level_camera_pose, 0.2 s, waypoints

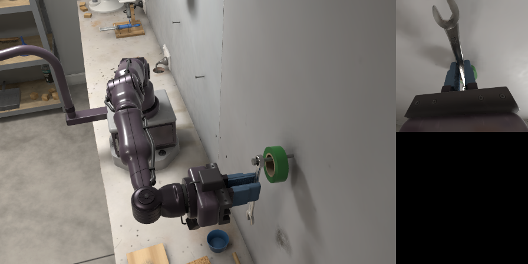R 87 507 433, 97 4 24, -24 0 97, 13. Camera 909, -1 66 75, 100 1 0
R522627358597504524476500597013

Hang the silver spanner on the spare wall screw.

R523627359597501524476500597000
